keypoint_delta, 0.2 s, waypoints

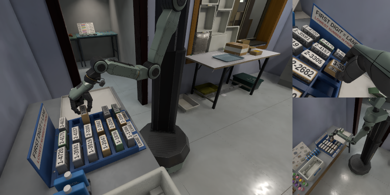R -341 463 600, -1 100 -1, -90 -2 -44, 15, tips 20 32 149, 20 80 150, 9 54 76, -13 51 67. Base. Camera 587, 0 54 84, 100 1 0

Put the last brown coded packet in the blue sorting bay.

R500545500487500494513500506t501515496i502484496m500500500r500499501 B500500501
